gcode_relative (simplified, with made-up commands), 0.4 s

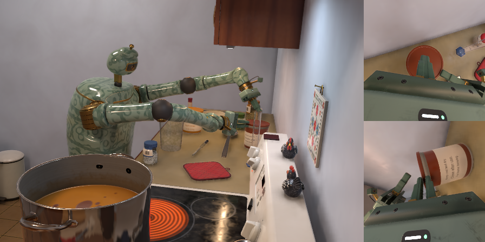R 737 118 131, 74 66 -13, -10 -9 -99, 9. L 792 177 186, 56 -30 -78, -47 -88 1, 0. Base. Camera 850 -1705 635, -23 94 -27, 97 24 4

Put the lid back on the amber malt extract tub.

T1 G91 G1 X0.5 Y-0.3 Z-3.9 A0.5 B-0.7 C0.0 S0.0
